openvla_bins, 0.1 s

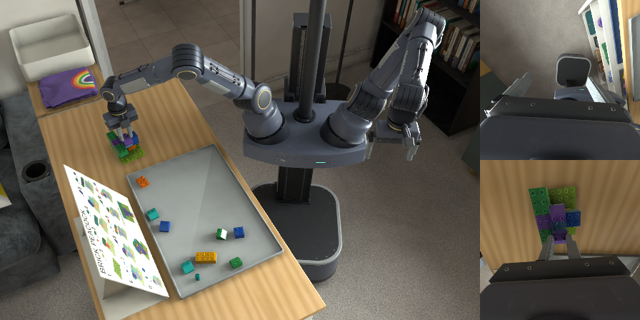R -423 -90 1751, 1 66 75, 83 -42 36, 24. L 438 -15 1394, 1 66 75, -100 -5 6, 110. Base. Camera 1348, -1 -66 -75

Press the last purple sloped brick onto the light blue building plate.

128 128 128 128 128 128 2 128 128 128 128 128 128 255 128 128 128
